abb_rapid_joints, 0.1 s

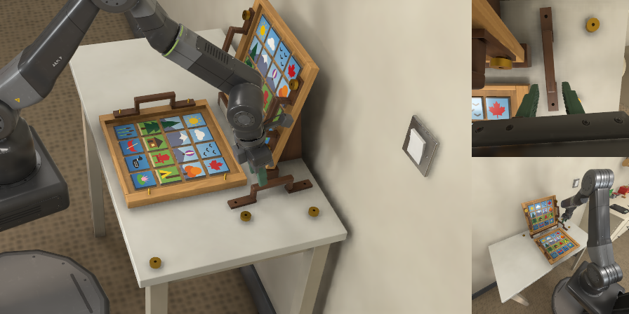R joints 31 47 76 9 45 -30, 557 -344 905, 25 -2 -97, -12 -99 -1, 36. Torso joints 455. Base. Camera -175 -1270 2019, 43 60 -67, 85 -52 8
MoveAbsJ [30.9,47.1,75.5,8.8,44.6,-29.6], vmax, fine, tool0;
g_MoveTo 36.0;
Set_torso [455.0];
Set_base [0.0,0.0,0.0];

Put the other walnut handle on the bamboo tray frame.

MoveAbsJ [30.8,48.3,75.8,8.9,42.9,-29.8], vmax, fine, tool0;
Set_base [0.0,-0.1,0.0];
